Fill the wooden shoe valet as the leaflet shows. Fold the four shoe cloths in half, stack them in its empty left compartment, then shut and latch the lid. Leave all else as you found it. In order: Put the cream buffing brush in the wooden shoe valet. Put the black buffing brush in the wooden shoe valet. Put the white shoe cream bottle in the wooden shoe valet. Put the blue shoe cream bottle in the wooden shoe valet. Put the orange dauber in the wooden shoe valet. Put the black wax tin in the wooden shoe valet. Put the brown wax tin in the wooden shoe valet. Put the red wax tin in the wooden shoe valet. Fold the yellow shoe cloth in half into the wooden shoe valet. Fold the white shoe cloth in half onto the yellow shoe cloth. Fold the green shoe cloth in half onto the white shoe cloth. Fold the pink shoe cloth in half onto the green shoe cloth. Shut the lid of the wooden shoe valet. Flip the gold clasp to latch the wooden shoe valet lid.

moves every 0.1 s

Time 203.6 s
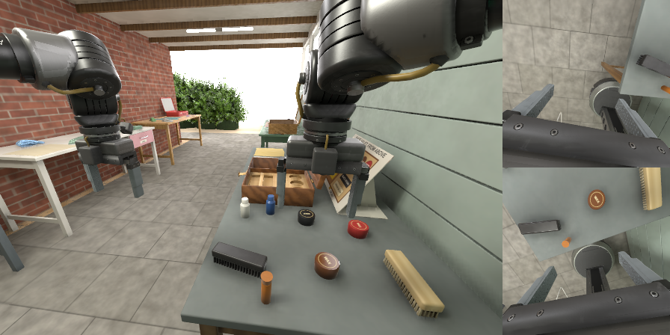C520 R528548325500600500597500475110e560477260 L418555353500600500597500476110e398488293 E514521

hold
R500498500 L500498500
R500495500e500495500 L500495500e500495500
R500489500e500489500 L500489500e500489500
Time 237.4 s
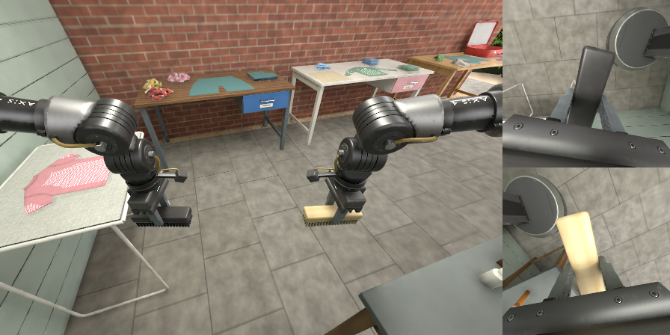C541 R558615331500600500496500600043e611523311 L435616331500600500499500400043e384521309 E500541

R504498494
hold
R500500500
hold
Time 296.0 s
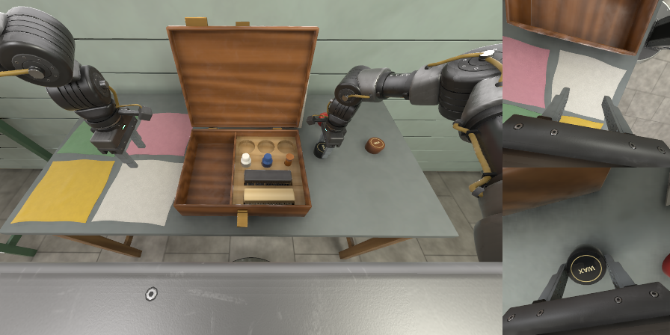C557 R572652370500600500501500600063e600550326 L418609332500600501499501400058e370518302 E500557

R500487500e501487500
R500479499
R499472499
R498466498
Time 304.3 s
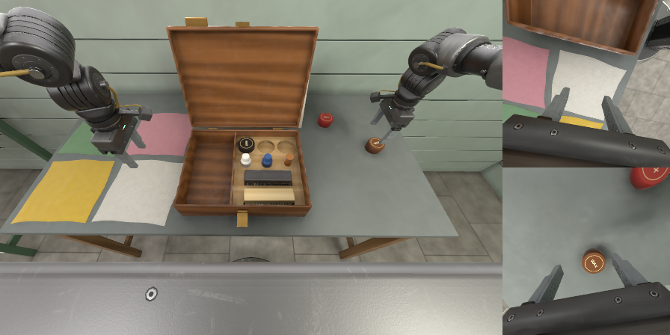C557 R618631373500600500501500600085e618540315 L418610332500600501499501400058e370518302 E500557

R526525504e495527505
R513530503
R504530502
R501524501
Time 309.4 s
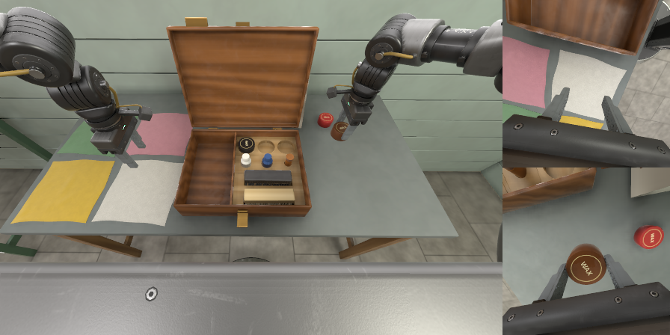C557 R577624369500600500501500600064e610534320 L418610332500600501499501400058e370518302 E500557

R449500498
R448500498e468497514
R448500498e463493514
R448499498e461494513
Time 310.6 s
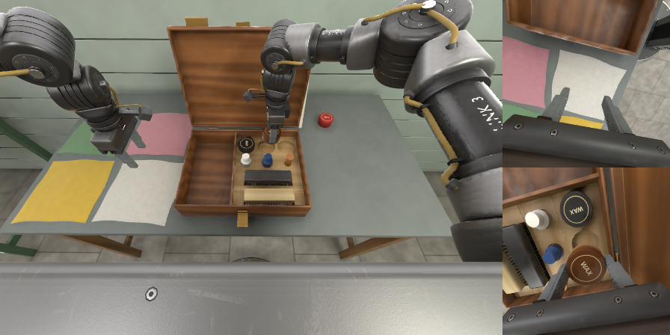C557 R517626367500600500501500600064e564536332 L418610332500600501499501400058e370518302 E500557

R486520500
R496521500
R500518500
R500513500
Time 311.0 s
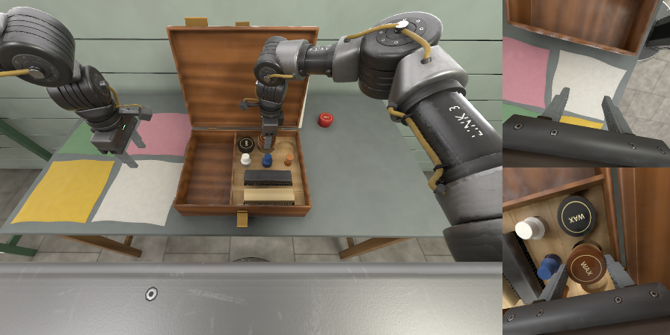C557 R514634367500600500501500600064e559542333 L418610332500600501499501400058e370518302 E500557

R500507500
hold
hold
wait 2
R500501500
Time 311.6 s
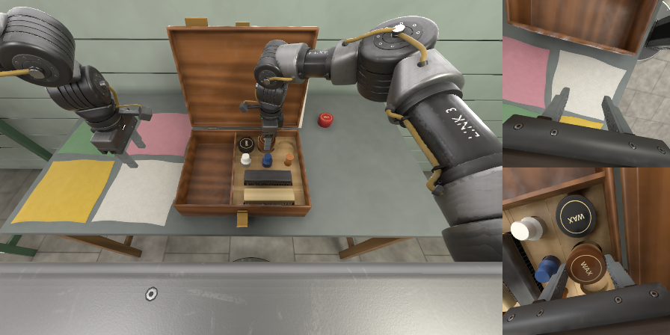C557 R514636367500600500501500600064e559543333 L418610332500600501499501400058e370518302 E500557

R500502500
R500505500
R501506500
R501507500
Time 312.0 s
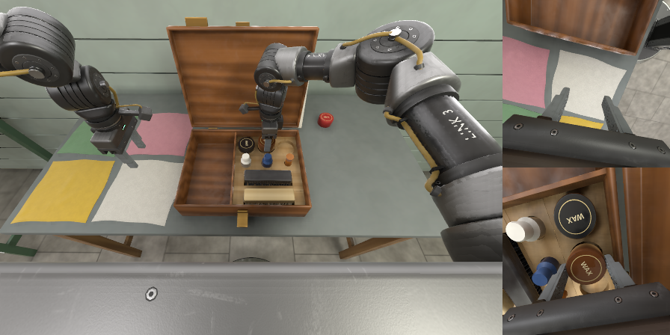C557 R514638368500600500501500600064e559545333 L418610332500600501499501400058e370518302 E500557

R501507500
R500508500
R500508500
R500507500
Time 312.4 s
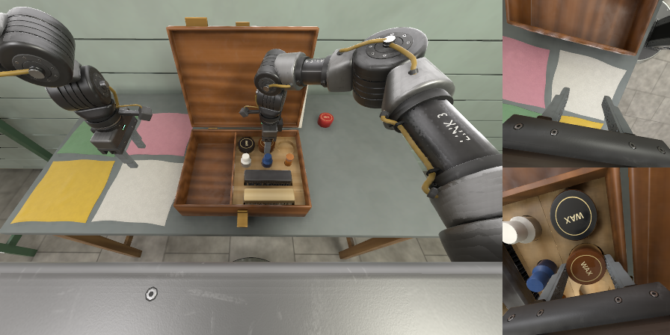C557 R514641368500600500501500600064e559547333 L418610332500600501499501400058e370518302 E500557

R500504500
hold
hold
hold
R500500500500500500514
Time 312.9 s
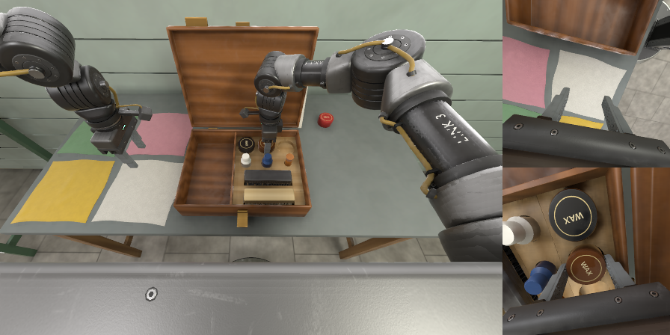C557 R514642368500600500501500600064e559548333 L418610332500600501499501400058e370518302 E500557

R500500500500500500507
hold
hold
hold
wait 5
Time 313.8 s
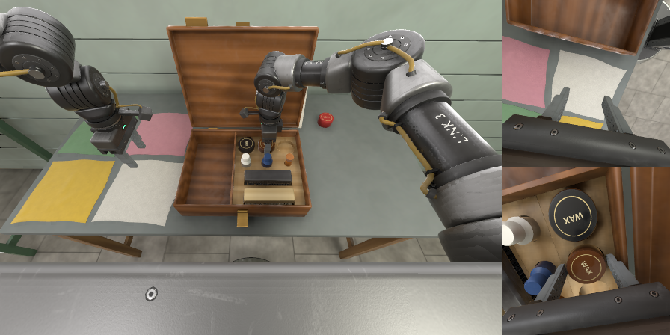C557 R514642368500600500501500600071e559548333 L418610332500600501499501400058e370518302 E500557

R501495500e500492500
R501488500
R501478500
R504472499
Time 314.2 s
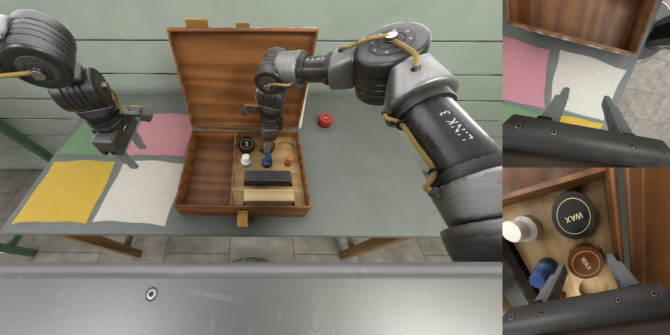C557 R514639368500600501501499600071e559544333 L418610332500600500499500400058e370518302 E500557

R519471499
R535475500499500500504
R550485500
R556495500500500500506
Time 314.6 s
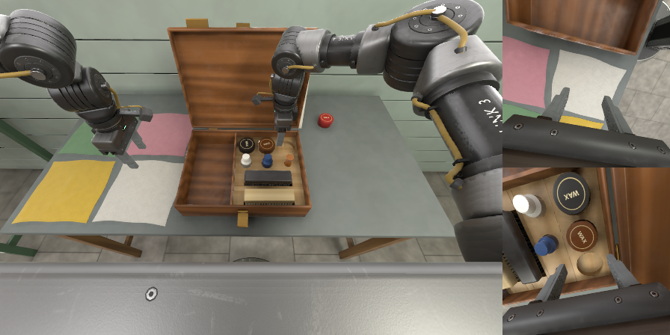C557 R524629368500600500501500600071e572537332 L418610332500600501499501400058e370518302 E500557

R558499500
R558500500e545494490
R558500501
R557500502499500500504
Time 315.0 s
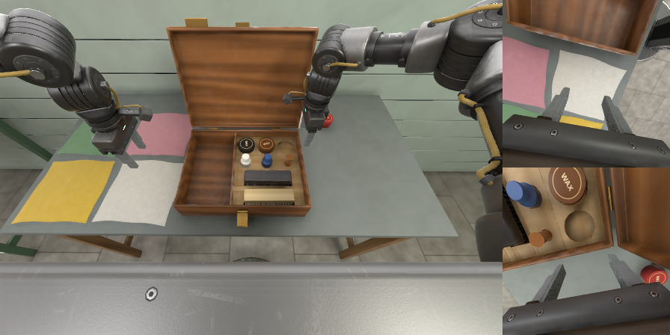C557 R550628368500600501501499600077e591535328 L418610332500600501499501400058e370518302 E500557

R556503509
R551506517500500500503
R543510525
R534512532500500499503
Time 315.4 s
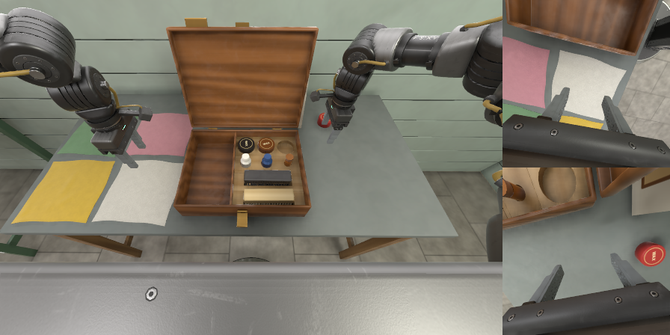C557 R571630374499600500501500600084e600537325 L418610332500600501499501400058e370518302 E500557

R528513536
R525514537
R521512532501500500500
R515509523
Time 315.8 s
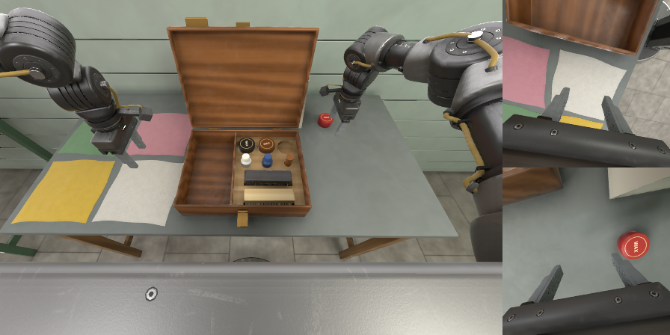C557 R582635388500600499501501600087e590545329 L418610332500600501499501400058e370518302 E500557

R507504512
hold
hold
hold
